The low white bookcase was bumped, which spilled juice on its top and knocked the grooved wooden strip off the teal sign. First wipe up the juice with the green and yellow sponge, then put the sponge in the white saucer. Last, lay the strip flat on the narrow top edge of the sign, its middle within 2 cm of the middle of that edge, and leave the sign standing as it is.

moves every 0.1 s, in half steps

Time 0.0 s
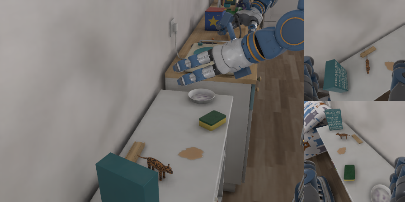C528 R576591547431545443437502578115t500428616i515570617m485570617e640500548 L527573418431552550567521571115t500572616i515429617m485429617e603480377

hold
R500502500 L500502500
R500510500e500512500 L500510500e500512500
R500522500e500522500 L500522500e502524499
R500532500e502534499 L502532499e502534499
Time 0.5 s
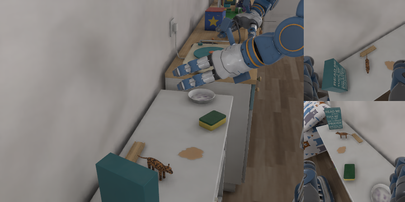C528 R576594547431545443437502578115t500428616i515570617m485570617e639502548 L526577418431552551568521571115t500572616i515429617m485429617e603482377

R500540500e500540500 L502540499e498540501
R502548499e497546503 L500548500e492544501
R500548500e497546503 L500548500e492544501
R500544500e499544503 L500544500e494542502
R500540500e500540500 L502542499e498540501
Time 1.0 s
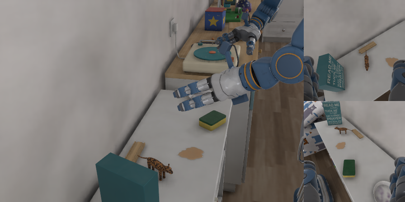C528 R576607547431545443437502578115t500428616i515570617m485570617e639514548 L527590418431552550567521571115t500572616i515429617m485429617e601494377

R502538499e501538497 L502538499e502540499
R500538500e501540497 L500538500e502540499
R500540500e500540500 L500540500e500540500
R500542500e500542500 L501542502e498540501
R500538500e502540499 L500538500e502540499
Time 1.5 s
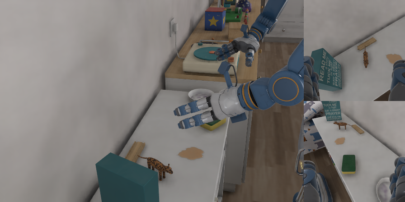C528 R576617547431545443437502578115t500428616i515570617m485570617e639526549 L527600418431552550567521571115t500572616i515429617m485429617e601505377

R502538499e502540499 L500538500e502540499
R502540499e500540500 L502538499e500540500
R500540500e498540501 L502540499e500540500
R500538500e499538498 L500538500e502540499
R500538500e499540498 L500538500e502540499
